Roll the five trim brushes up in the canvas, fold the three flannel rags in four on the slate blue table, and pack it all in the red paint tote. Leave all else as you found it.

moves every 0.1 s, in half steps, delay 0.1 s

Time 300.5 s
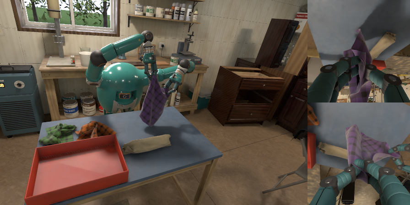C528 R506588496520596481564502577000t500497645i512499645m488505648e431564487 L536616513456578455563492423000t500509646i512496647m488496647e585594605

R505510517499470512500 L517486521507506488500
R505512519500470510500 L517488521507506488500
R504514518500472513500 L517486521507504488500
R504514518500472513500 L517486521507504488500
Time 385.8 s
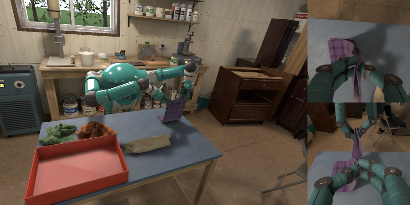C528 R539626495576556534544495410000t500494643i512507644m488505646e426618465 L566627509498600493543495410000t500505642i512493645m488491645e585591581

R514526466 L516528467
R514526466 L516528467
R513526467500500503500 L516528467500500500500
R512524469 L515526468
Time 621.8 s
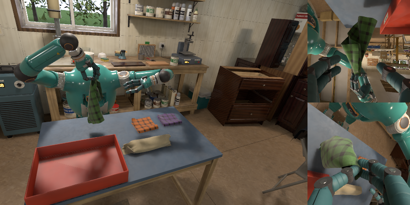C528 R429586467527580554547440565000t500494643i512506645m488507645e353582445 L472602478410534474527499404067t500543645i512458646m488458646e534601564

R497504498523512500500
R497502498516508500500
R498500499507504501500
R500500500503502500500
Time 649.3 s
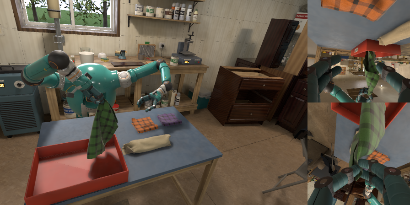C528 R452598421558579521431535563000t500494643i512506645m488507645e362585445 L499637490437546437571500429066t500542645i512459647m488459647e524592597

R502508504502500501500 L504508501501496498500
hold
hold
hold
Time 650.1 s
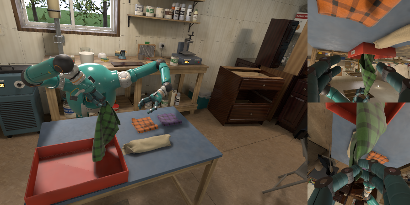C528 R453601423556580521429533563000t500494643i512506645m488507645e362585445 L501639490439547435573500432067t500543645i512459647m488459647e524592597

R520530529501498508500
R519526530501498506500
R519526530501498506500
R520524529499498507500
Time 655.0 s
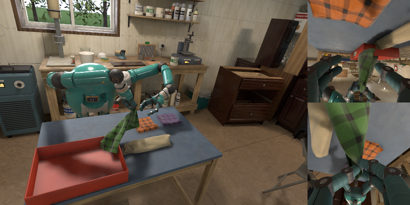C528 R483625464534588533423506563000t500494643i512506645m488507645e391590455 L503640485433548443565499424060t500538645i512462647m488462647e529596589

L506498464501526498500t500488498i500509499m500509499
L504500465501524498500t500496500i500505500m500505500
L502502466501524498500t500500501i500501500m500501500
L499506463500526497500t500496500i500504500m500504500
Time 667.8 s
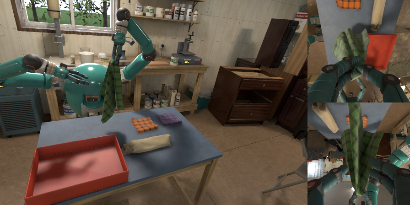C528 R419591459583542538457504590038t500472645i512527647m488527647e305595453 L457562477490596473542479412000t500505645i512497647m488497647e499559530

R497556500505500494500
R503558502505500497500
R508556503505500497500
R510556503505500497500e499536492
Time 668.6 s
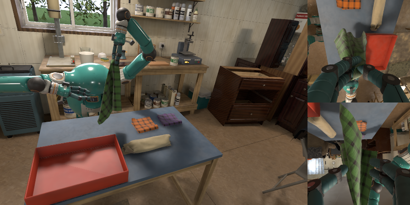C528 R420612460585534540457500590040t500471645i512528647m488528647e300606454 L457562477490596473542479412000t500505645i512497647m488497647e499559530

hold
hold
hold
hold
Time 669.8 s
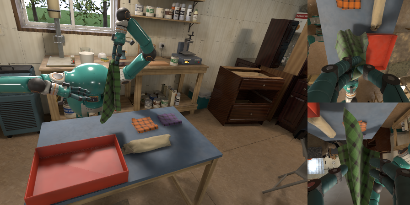C528 R420612460585534540457500590040t500471645i512528647m488528647e300606454 L457562477490596473542479412000t500505645i512497647m488497647e499559530

hold
hold
hold
hold
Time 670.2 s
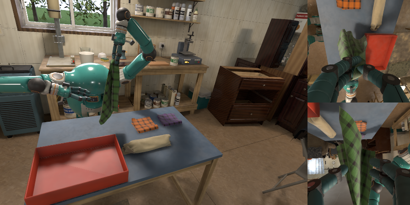C528 R420612460585534540457500590040t500471645i512528647m488528647e300606454 L457562477490596473542479412000t500505645i512497647m488497647e499559530

hold
hold
hold
hold
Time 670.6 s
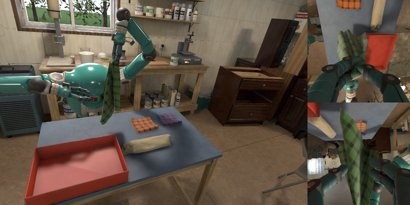C528 R420612460585534540457500590040t500471645i512528647m488528647e300606454 L457562477490596473542479412000t500505645i512497647m488497647e499559530

hold
hold
hold
hold
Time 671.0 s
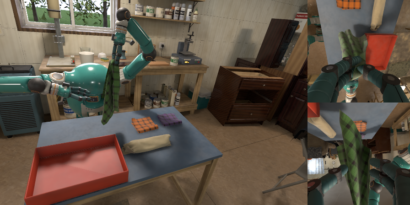C528 R420612460585534540457500590040t500471645i512528647m488528647e300606454 L457562477490596473542479412000t500505645i512497647m488497647e499559530

hold
hold
hold
hold
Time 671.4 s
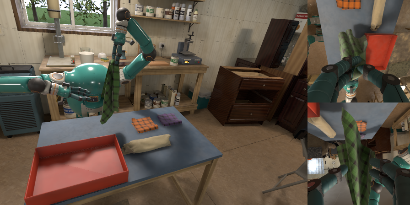C528 R420612460585534540457500590040t500471645i512528647m488528647e300606454 L457562477490596473542479412000t500505645i512497647m488497647e499559530

hold
hold
hold
hold
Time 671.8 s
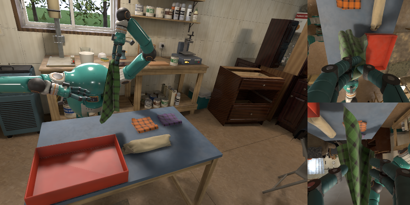C528 R420612460585534540457500590040t500471645i512528647m488528647e300606454 L457562477490596473542479412000t500505645i512497647m488497647e499559530

hold
hold
hold
hold
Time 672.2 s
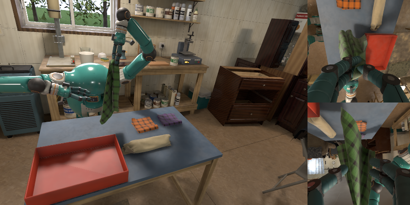C528 R420612460585534540457500590040t500471645i512528647m488528647e300606454 L457562477490596473542479412000t500505645i512497647m488497647e499559530

hold
hold
hold
hold
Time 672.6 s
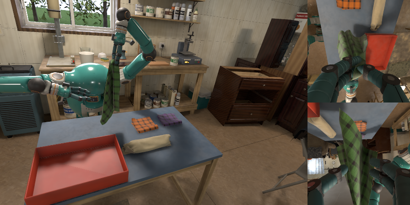C528 R420612460585534540457500590040t500471645i512528647m488528647e300606454 L457562477490596473542479412000t500505645i512497647m488497647e499559530

hold
hold
hold
hold
hold
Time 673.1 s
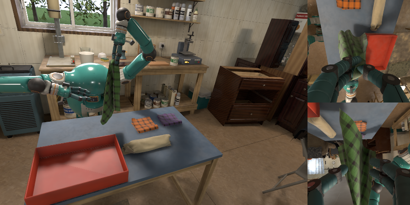C528 R420612460585534540457500590040t500471645i512528647m488528647e300606454 L457562477490596473542479412000t500505645i512497647m488497647e499559530

hold
hold
hold
hold
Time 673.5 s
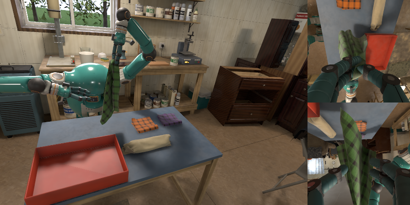C528 R420612460585534540457500590040t500471645i512528647m488528647e300606454 L457562477490596473542479412000t500505645i512497647m488497647e499559530

hold
hold
hold
hold
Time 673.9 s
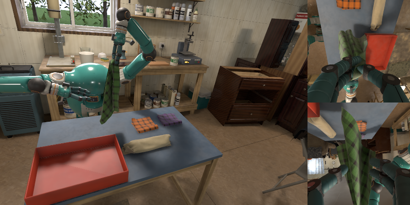C528 R420612460585534540457500590040t500471645i512528647m488528647e300606454 L457562477490596473542479412000t500505645i512497647m488497647e499559530

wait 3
R503500502 L501500498500498500500
R505500507500502500500e500510497 L504500498500494500500
R509502512500504500500e504512495 L507502498500490500500
R510502513501504498500 L508502496500488500500
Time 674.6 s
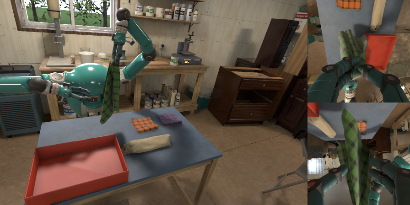C528 R421612461585534540458500591040t500471645i512528647m488528647e300607454 L457563477491596473544479413000t500505645i512497647m488497647e499559530

R510500513501504498500 L508500496500488500500
R510500513501506498500 L508500496500488500500
R512500514 L508502496498486499500
R512502514500506500500 L508502496498486499500
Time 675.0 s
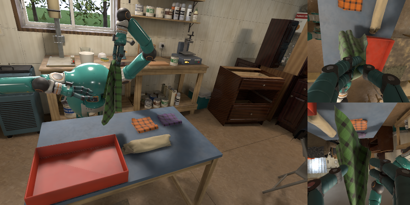C528 R423612464587533537461500592040t500471645i512528647m488528647e300607453 L459563476494596472553479418000t500504645i512498647m488497647e500559531

R512502514500506500500 L508500496500488500500
R510500513500506500500 L510500497500488500500
R510500513501506498500 L508502496500488500500
R512500514 L508502496500486500500
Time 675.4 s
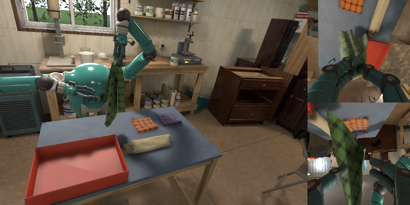C528 R426612467588533534465500594040t500471645i512528647m488528647e301606453 L461563475496596471559479422000t500505645i512498647m488497647e500558531

R512502514498504499500 L508502496500486500500
R512502514500506500500 L508502496500488500500
R512500514501506498500 L508502496500488500500
R509500515501506498500 L508500496500488500500
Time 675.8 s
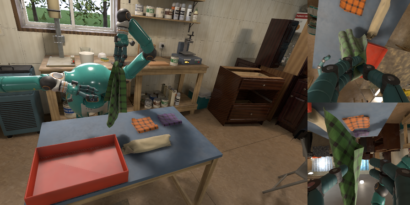C528 R428612470590532530469500595040t500471645i512528647m488528647e302605453 L463564474499596471567479429000t500504645i512498647m488498647e500558532

R507500511 L507500498500490500500e498494509
R507500508500502500500 L504500498500492500500
L503500500
hold
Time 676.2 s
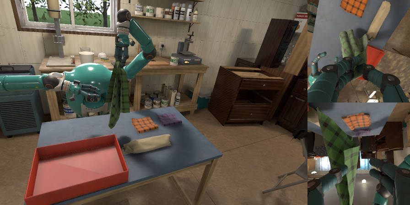C528 R430612472591531528471500596040t500471645i512528647m488528647e303603452 L464564474501596471572479434000t500504645i512498647m488498647e499557533

hold
hold
hold
hold
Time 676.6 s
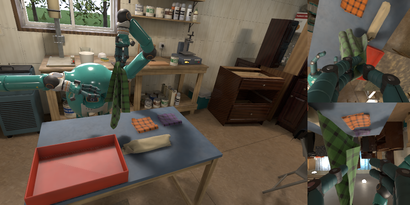C528 R430612472591531528471500596040t500471645i512528647m488528647e303603452 L465564474501596471572479434000t500504645i512498647m488498647e499557533

hold
hold
hold
hold
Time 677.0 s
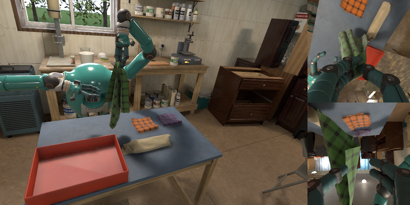C528 R430612472591531528471500596040t500471645i512528647m488528647e303603452 L465564474501596471572479434000t500504645i512498647m488498647e499557533

hold
hold
hold
hold
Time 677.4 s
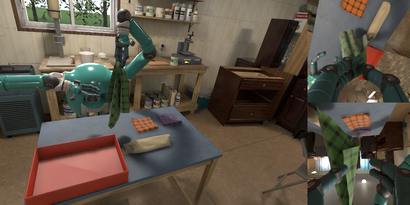C528 R430612472591531528471500596040t500471645i512528647m488528647e303603452 L465564474501596471572479434000t500504645i512498647m488498647e499557533

hold
hold
hold
hold
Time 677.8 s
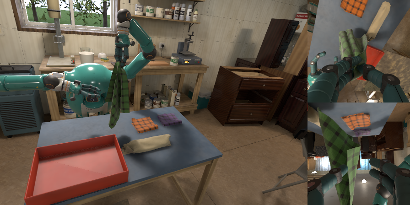C528 R430612472591531528471500596040t500471645i512528647m488528647e303603452 L465564474501596471572479434000t500504645i512498647m488498647e499557533

hold
hold
hold
hold
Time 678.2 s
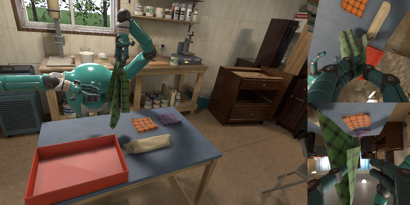C528 R430612472591531528471500596040t500471645i512528647m488528647e303603452 L465564474501596471572479434000t500504645i512498647m488498647e499557533

hold
hold
hold
hold
hold
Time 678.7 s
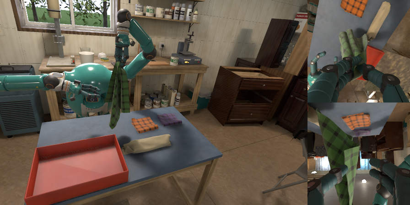C528 R430612472591531528471500596040t500471645i512528647m488528647e303603452 L465564474501596471572479434000t500504645i512498647m488498647e499557533

hold
hold
hold
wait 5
R504502495500496500500
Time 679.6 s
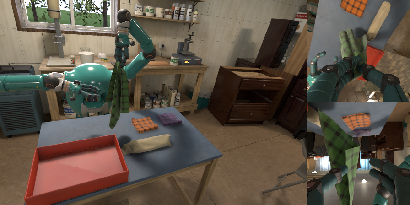C528 R430612472591531528471500596040t500471645i512528647m488528647e303603452 L465564474501596471572479434000t500504645i512498647m488498647e499557533

R510504490500490500500t500501500
R516504482500484500500t500504499i500497499m500497499
R519504479500480500500t500502500i500498500m500498500e538532471
R522506479500478500500t500504499i500496499m500496499e542532472
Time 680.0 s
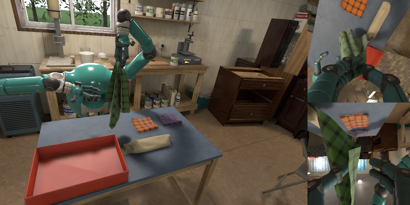C528 R432613470588531536463500593036t500473645i512527646m488527646e307607449 L465564474501596471572479434000t500504645i512498647m488498647e499557533

R522506479500478500500t500501500i500499500m500499500e545532472
R522506482500478500500t500504500i500498500m500498500
R522506485500478500500t500499501i500501501m500501501
R524508496t500502500i500498500m500498500
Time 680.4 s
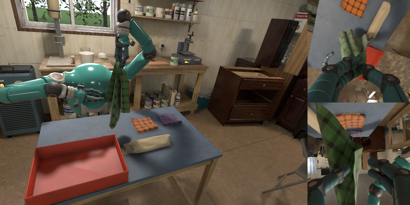C528 R437614466581531550448500585031t500476645i512525646m488525646e316614443 L465564474501596471572479434000t500504645i512498647m488498647e499557533

R525510504500496500500t500498500i500500501m500500501
R523508510t500499500
R520508513
R520508516i500499500m500499500
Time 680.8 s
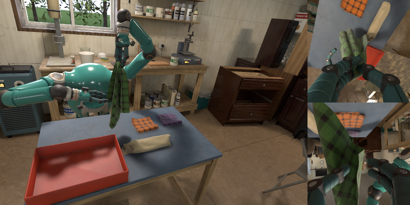C528 R442616467579531553444500583033t500475645i512525647m488525647e324617440 L465564474501596471572479434000t500504645i512498647m488498647e499557533

R522508515
R517508511
R511506509
hold
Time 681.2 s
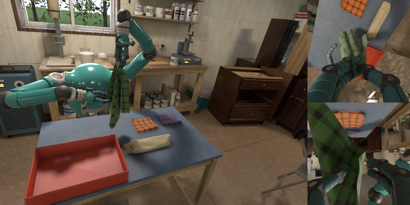C528 R446618470579531553444500583032t500475645i512524647m488524647e327618439 L465564474501596471572479434000t500504645i512498647m488498647e499557533

R502500501
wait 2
Rt500505500i500494499m500494499
hold
Ri500494500m500494500
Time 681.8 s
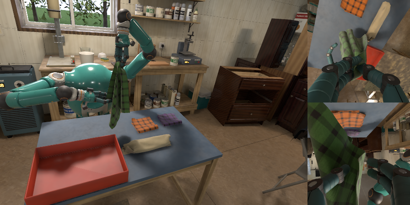C528 R446618470579531553444500583030t500476645i512523647m488523647e328618439 L465564474501596471572479434000t500504645i512498647m488498647e499557533

Rt500505500i500495500m500495500
Ri500495500m500495500
Rt500504500i500495500m500495500
Rt500504500i500495500m500495500
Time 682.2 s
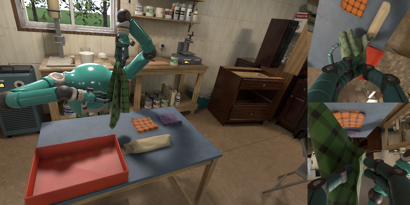C528 R446618470579531553444500583016t500482645i512515647m488515647e328618439 L465564474501596471572479434000t500504645i512498647m488498647e499557533

Rt500504500i500495500m500495500
Rt500504500i500495500m500495500
Rt500505500i500495500m500495500
Rt500504500i500495500m500495500
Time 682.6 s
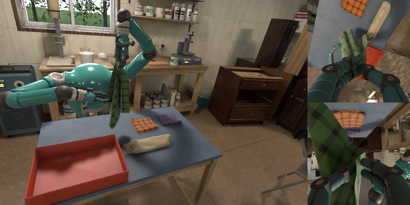C528 R446618470579531553444500583006t500486645i512510647m488510647e328618439 L465564474501596471572479434000t500504645i512498647m488498647e499557533

Rt500505500i500495500m500495500
Rt500505500i500495500m500495500
Rt500505500i500495500m500494500
Rt500506500i500495500
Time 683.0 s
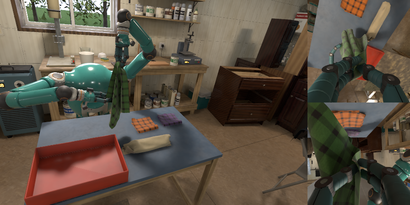C528 R446618470579531553444500583000t500491646i512505647m488506647e328618439 L465564474501596471572479434000t500504645i512498647m488498647e499557533

Rt500505498i500495498m500495498
Rt500516493i500487494m500487494
Rt500524486i500480489m500480489
Rt500526484i500478488m500478488
